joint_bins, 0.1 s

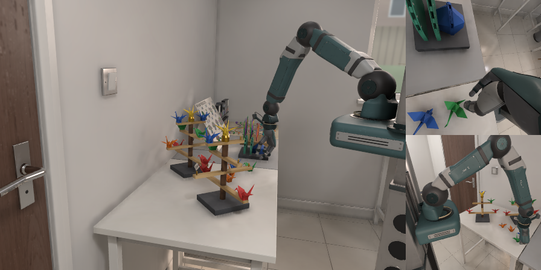R joints 14 51 107 22 103, 529 -88 73, 27 54 -80, -36 -71 -60, 5, tips 15 32 124, 16 62 126, 6 44 74. Torso joints 715. Base. Camera -158 1197 506, 61 -76 -23, -77 -64 3

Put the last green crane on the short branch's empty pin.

127 131 126 127 128 14 128 128 128 128 128 128 128 128 128 128 128 128 128
